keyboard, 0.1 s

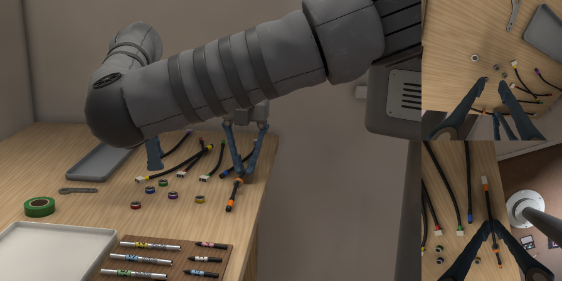R 74 479 1225, 0 100 1, 96 0 -27, 6. L -120 420 1138, 8 97 25, -7 -24 97, 33. Camera 1295, 0 32 95, 100 1 0

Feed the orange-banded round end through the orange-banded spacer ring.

R> a1 f3 s1 i2 l1 x6 L> a4 f11 w8 k3 j1
